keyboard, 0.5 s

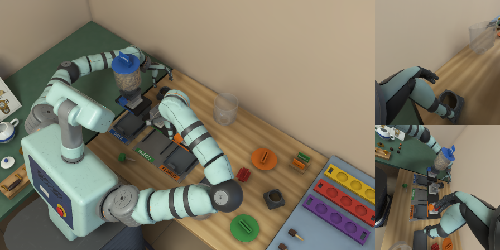R -65 1076 774, 3 97 -23, -16 23 96, 46, tips 13 10 104, 18 69 105, 3 69 105. L -122 1378 1271, 23 91 -35, -84 0 -55, 72, tips 12 3 105, 18 -82 105, 3 -82 106. Base. Camera 1478, -1 80 60, 100 1 0

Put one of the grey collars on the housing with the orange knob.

L> d3 f23 s3 l1 x1
